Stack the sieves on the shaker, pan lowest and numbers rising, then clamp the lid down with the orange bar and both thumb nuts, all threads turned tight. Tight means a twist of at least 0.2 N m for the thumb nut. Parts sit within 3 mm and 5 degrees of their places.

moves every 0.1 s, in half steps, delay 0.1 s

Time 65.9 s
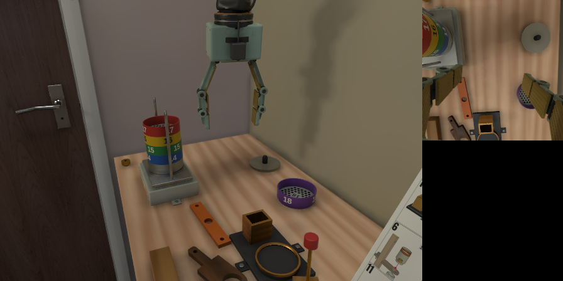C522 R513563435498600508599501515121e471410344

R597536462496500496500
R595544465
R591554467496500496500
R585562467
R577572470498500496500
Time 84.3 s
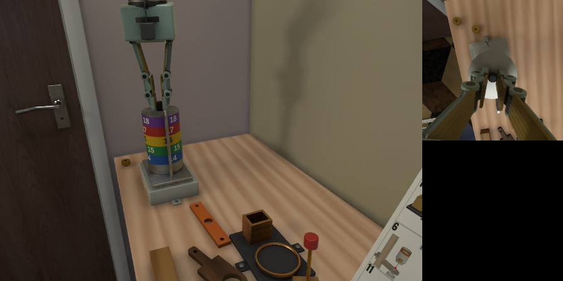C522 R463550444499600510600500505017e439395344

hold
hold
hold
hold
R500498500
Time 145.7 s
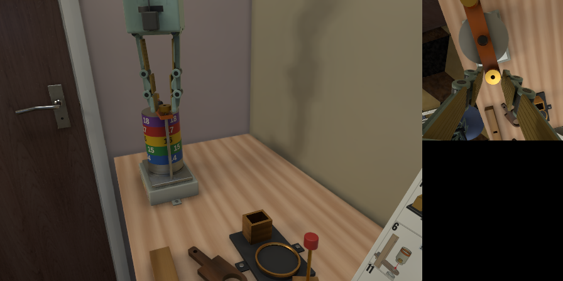C522 R469546427500600500600500502039e442389338

R500500500500416500500
R500500500500416500500
R500500500500416500500
R500500500500418500500
R500500500500418500500
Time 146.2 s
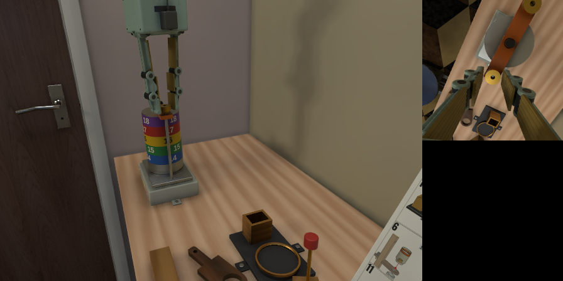C522 R469546427500600500571500570039e442389338

R500500500500416500500
R500500500500416500500
R500500500500418500500
R500500500502418500500
R500500500502416500500
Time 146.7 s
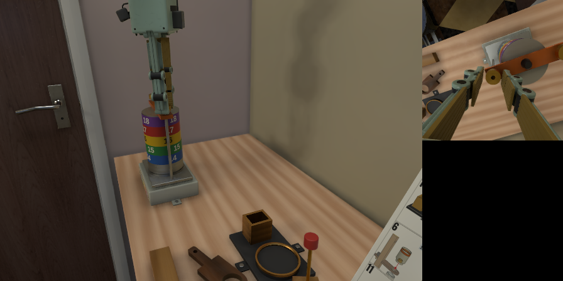C522 R469546427500600500497500600039e442389338

R500500500500416500500
R500500500500416500500
R500502500500418500500
R500498498500418500500
R500500500500416500500
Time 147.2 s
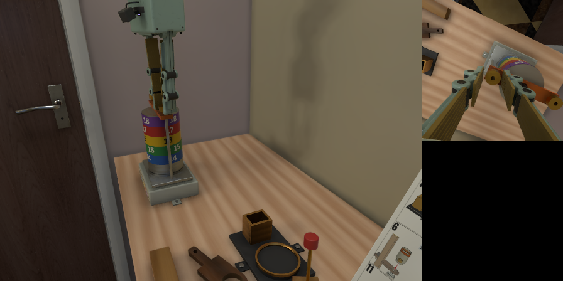C522 R469546427500600500434500575039e442389338

R500500502500434500500
R500500500500466500500
hold
hold
hold
R500500500500502500484
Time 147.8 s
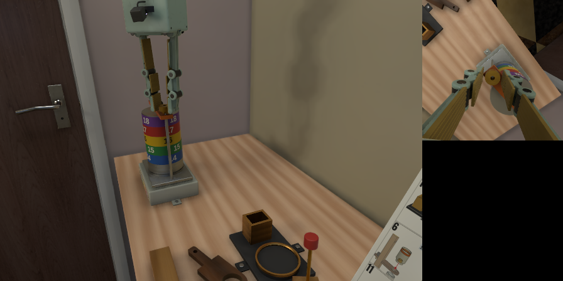C522 R469546427500600500411500545039e442389338

hold
hold
hold
hold
R500500500500500500492
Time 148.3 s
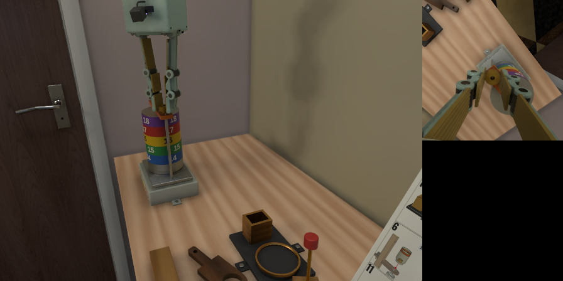C522 R469546427500600500411500546029e442389338

R500500500500518500500
R500500500500550500500
R500500500500574500500
R500500500500582500500
R502500500500584500500
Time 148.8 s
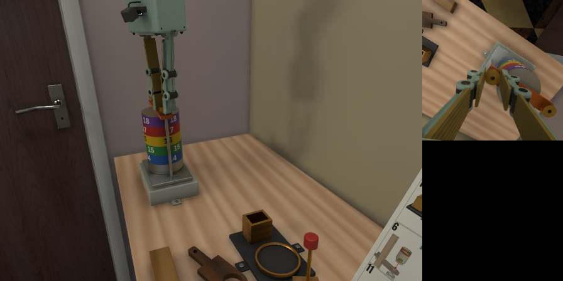C522 R469546427500600500435500576029e442389338

R502500500500584500500
R502500500500584500500
R502500500500584500500
R502500500500584500500
R502500500500584500500
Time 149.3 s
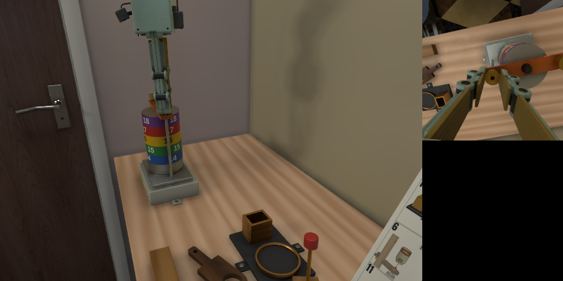C522 R469546428500600500513500599029e442389338

R502500498500582500500
R502500498500582500500
R502500498500584500500
R502500498500584500500
R502500498500584500500
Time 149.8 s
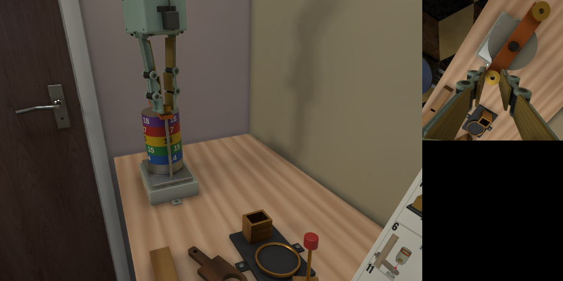C522 R469546428500600500573500569029e442389338

R502500498500584500500
R502500498500584500500
R502500498500582500500
R500500498500582500500
R500500496500584500500
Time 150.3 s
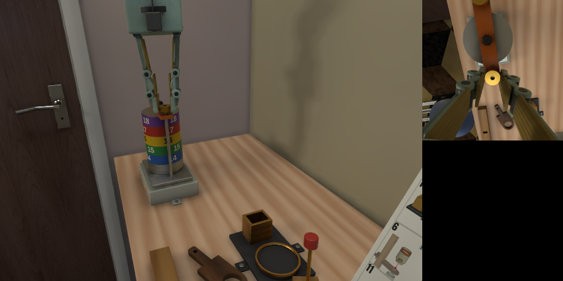C522 R469546428500600500600500500029e442389338

R500500496500584500500
R500500496500584500500
R500500498500584500500
R500500498500584500500
R500500498500582500500
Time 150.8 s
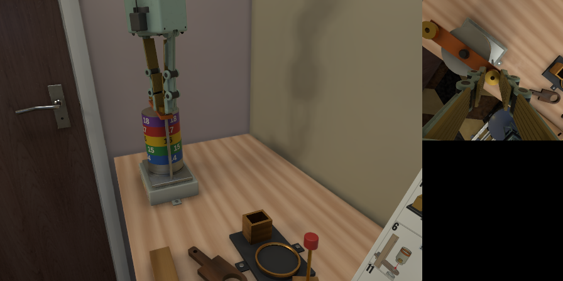C522 R469546428500600500572500431029e442389338

R500500498500582500500
R500500498500584500500
R498500498500584500500
R498500498500584500500
R498500498500584500500
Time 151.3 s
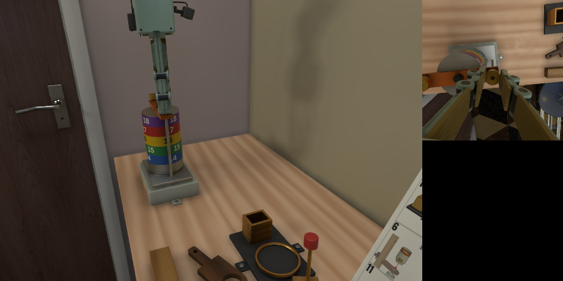C522 R469546428500600500497500400029e442389338

R500500498500584500500
R500500498500582500500
R498500500500582500500
R498500500500584500500
R498500500500584500500
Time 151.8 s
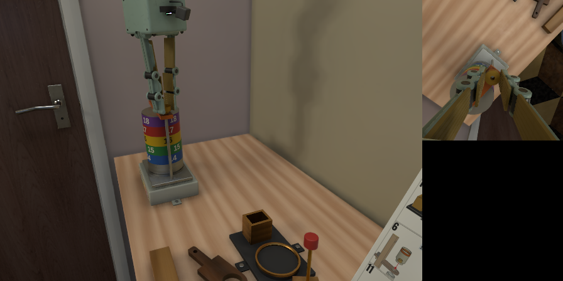C522 R469546427500600500435500424029e442389338

R500500500500584500500
R500500500500584500500
R500500500500584500500
R500500500500584500500
R500500500500564500500
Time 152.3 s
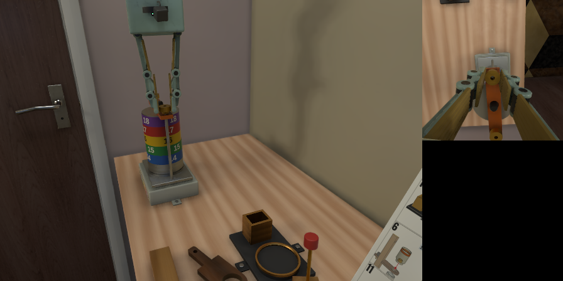C522 R469546427500600500400500498029e442389338

R500500500500532500500
hold
hold
R500500500500500500510
hold
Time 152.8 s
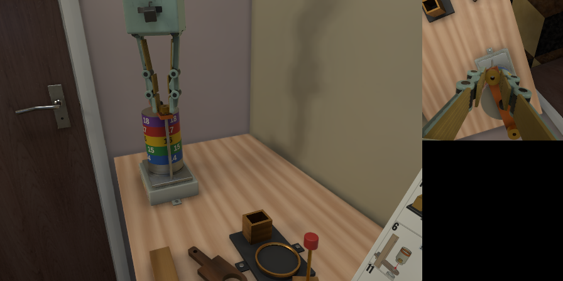C522 R469546427500600500401500512029e442389338

hold
hold
R500500500500494500500
R500500500500466500500
R500500500500436500500
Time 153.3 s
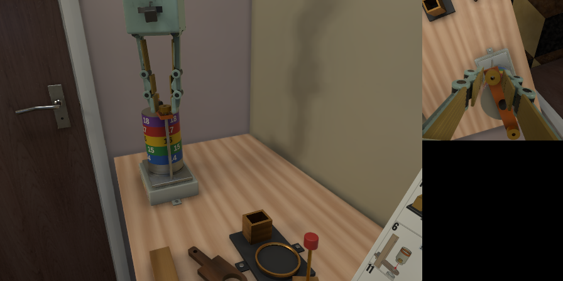C522 R469546427500600500400500509039e442389338

R500500500500418500500
R500500500500416500500
R500500500500416500500
R500500500500416500500
R500500500500416500500
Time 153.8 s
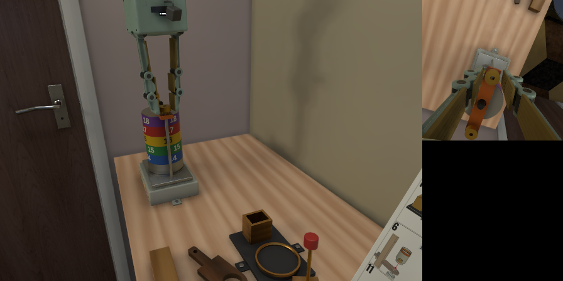C522 R469546427500600500425500434039e442389338

R500500500500416500500
R500500500500418500500
R500500500500418500500
R500500500500416500500
R500500500500416500500
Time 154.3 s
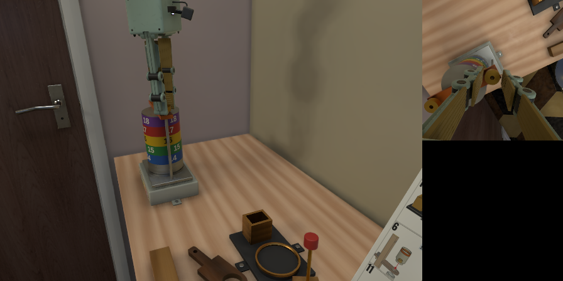C522 R469546427500600500491500400039e442389338

R500500500500416500500
R500500500500416500500
R500500500500418500500
R500500500500418500500
R500500500500416500500
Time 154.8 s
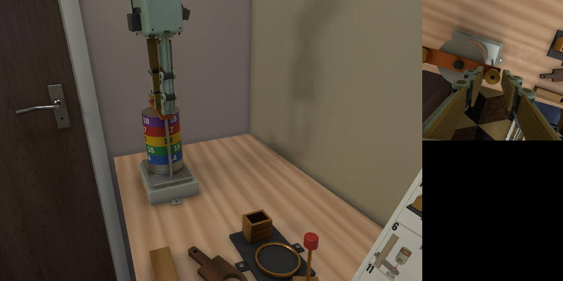C522 R469546427500600500556500417039e442389338

R500500500500416500500
R500500500500416500500
R500500500500416500500
R500500500500418500500
R500500500500418500500
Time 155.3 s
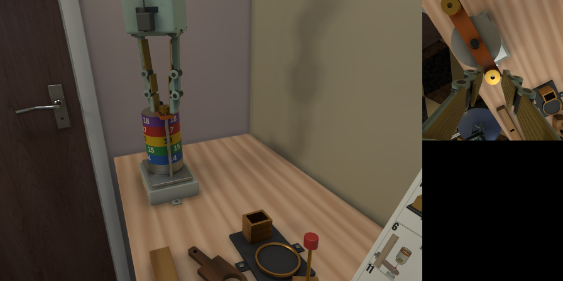C522 R469546427500600500598500479039e442389338

R500500500500416500500
R500500500500416500500
R500500500500416500500
R500500500500418500500
R500500500500418500500
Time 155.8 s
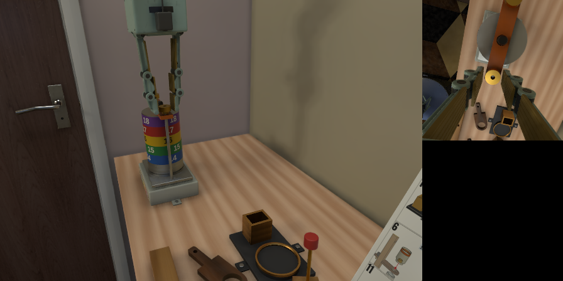C522 R469546427500600500581500558039e442389338

R500500500500416500500
R500500500500416500500
R500500500500416500500
R500500500502416500500
R500500500502416500500
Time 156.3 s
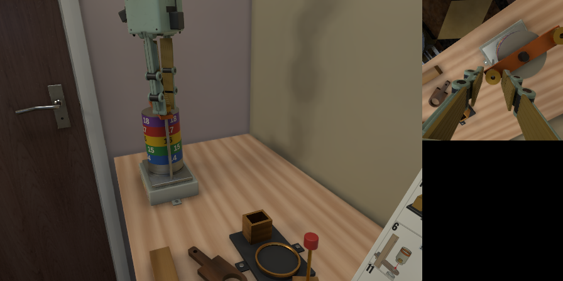C522 R469546427500600500519500598039e442389338

R500500500500418500500
R500500500500418500500
R500500500500416500500
R500498498500416500500
R500500500500416500500
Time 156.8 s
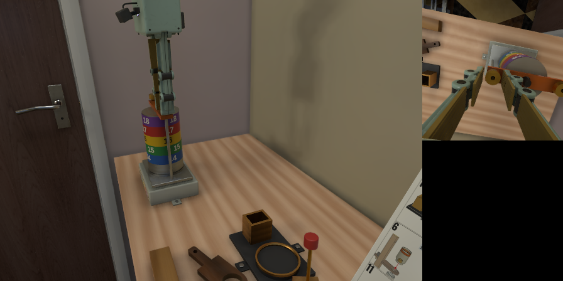C522 R469546427500600500452500588039e442389338

R500500500500418500500
R500500500500422500500
R500500500500450500500
hold
hold
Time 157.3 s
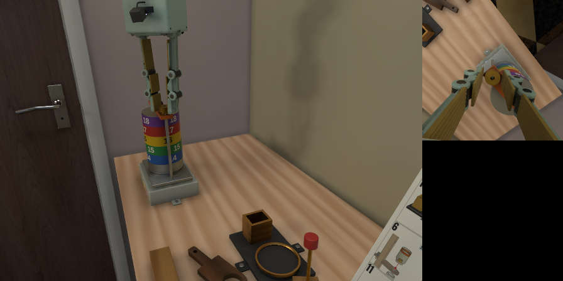C522 R469546427500600500411500545039e442389338

hold
R500500500500500500483
hold
hold
hold
hold
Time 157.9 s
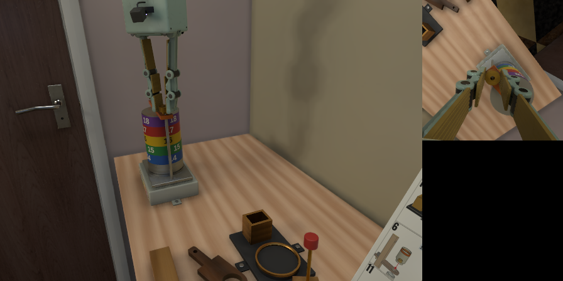C522 R469546427500600500411500546029e442389338

hold
R500500500500518500500
R500500500500550500500
R500500500500576500500
R502500500500584500500
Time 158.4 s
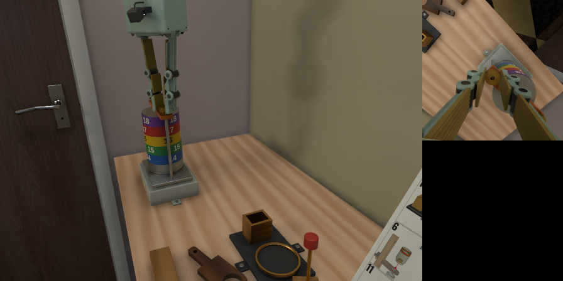C522 R469546427500600500419500559029e442389338

R502500500500584500500
R502500500500582500500
R502500500500582500500
R502500500500584500500
R502500500500584500500
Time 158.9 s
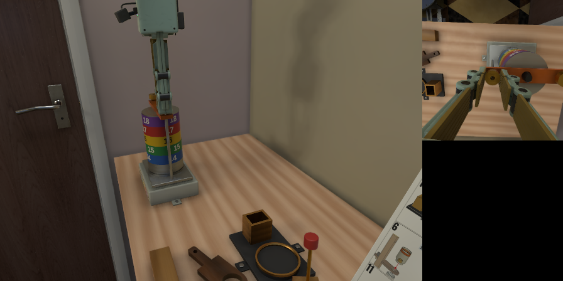C522 R469546427500600500489500599029e442389338

R502500498500584500500
R502500498500584500500
R502500498500582500500
R502500498500582500500
R502500498500584500500
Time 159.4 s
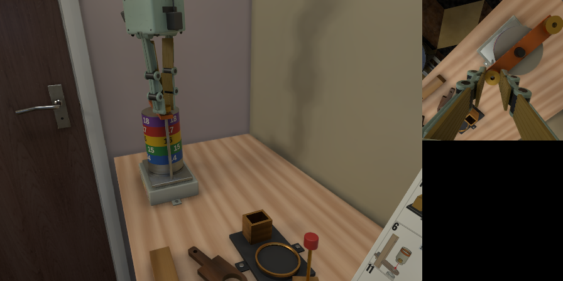C522 R469546428500600500555500584029e442389338

R502500498500584500500
R502500498500584500500
R502500498498584500500
R502500496498584500500
R500500496500582500500
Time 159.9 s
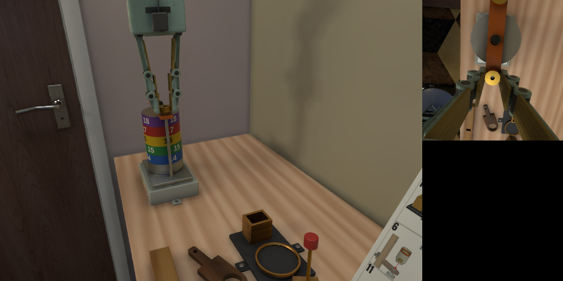C522 R469546428500600500597500523029e442389338

R500500496500582500500
R500500496498584500500
R500500496498584500500
R500500496500584500500
R500500496500584500500
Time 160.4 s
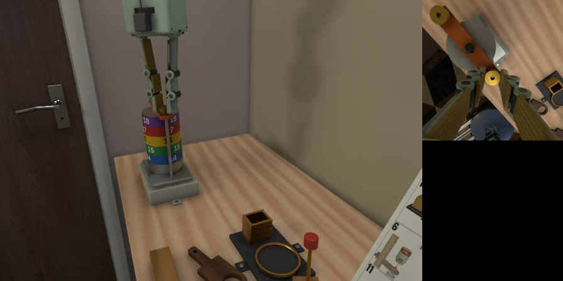C522 R469546428500600501582500443029e442389338

R500500498498582502500
R500500498500582502500
R498500498500584502500
R498500498500584500500
R498500498500584500500
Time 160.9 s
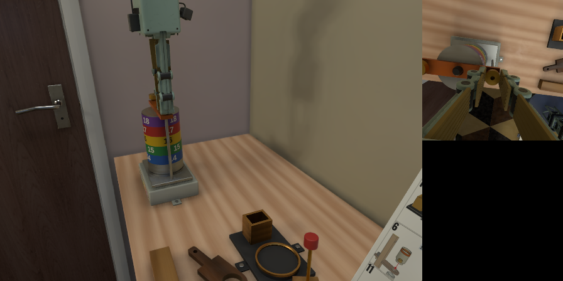C522 R469546428500600500528500404029e442389338

R498500498500584500500
R498500498500582502500
R498500498500582502500
R498500500500584500500
R498500500500584500500
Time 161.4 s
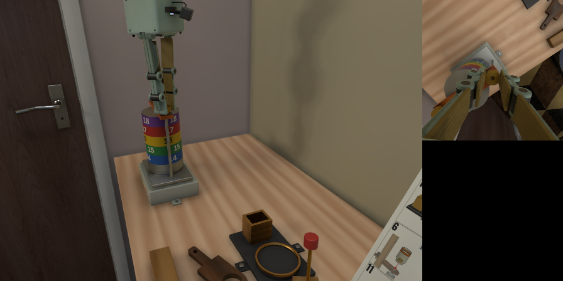C522 R469546427500600500448500415029e442389338

R498500500500584500500
R498500500500584500500
R498500500500584500500
R500500500500582500500
R500500500500582500500
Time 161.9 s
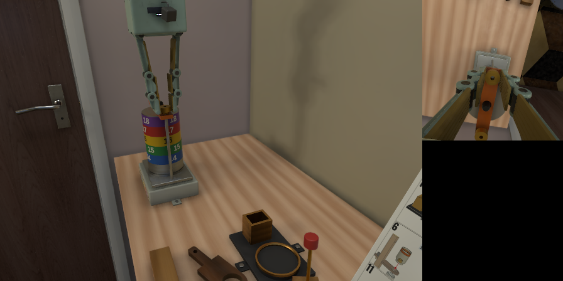C522 R469547427500600500405500468029e442389338

R500500500500566500500
R500500500500534500500
hold
hold
R500500500500500500510
hold
